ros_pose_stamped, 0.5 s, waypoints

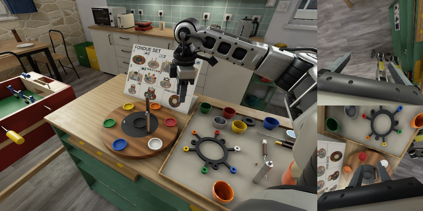R 435 -365 213, 1 -1 -100, -86 51 -1, 39. L 330 330 287, 0 0 -100, 0 -100 0, 110. Base. Head -34 37. Camera 112 -49 506, 66 -45 -61, -56 -83 0
right_pose: {position: {x: 0.4352, y: -0.3654, z: 0.2133}, orientation: {x: -0.495, y: 0.869, z: -0.006, w: 0.003}}
right_gripper: {position: 0.0391}
left_pose: {position: {x: 0.3301, y: 0.3296, z: 0.2866}, orientation: {x: 1.000, y: 0.001, z: 0.000, w: 0.001}}
left_gripper: {position: 0.1100}
base: {forward: 0.0000, left: 0.0000, turn_left: 0.000}
head: {pan: -0.599, tilt: 0.651}

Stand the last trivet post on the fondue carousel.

right_pose: {position: {x: 0.2733, y: -0.4096, z: 0.1992}, orientation: {x: -0.716, y: 0.698, z: 0.002, w: 0.001}}
left_pose: {position: {x: 0.3300, y: 0.3297, z: 0.2866}, orientation: {x: 1.000, y: 0.001, z: 0.000, w: 0.000}}
